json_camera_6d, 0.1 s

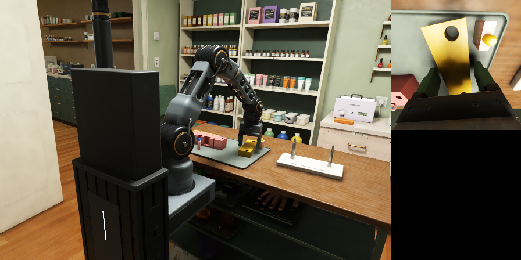R 253 68 1186, -3 96 28, 90 14 -40, 72. Base. Camera 432, 3 -96 -28
{"arm": {"position": [0.253, 0.068, 1.186], "rotation": [0.426, -0.246, 0.871, 0.904, 0.145, -0.402], "gripper": 0.072}, "base": [0.000, 0.000, 0.000]}

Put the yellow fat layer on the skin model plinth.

{"arm": {"position": [0.253, 0.076, 1.188], "rotation": [0.426, -0.246, 0.871, 0.904, 0.145, -0.401], "gripper": 0.072}, "base": [0.000, 0.000, 0.000]}
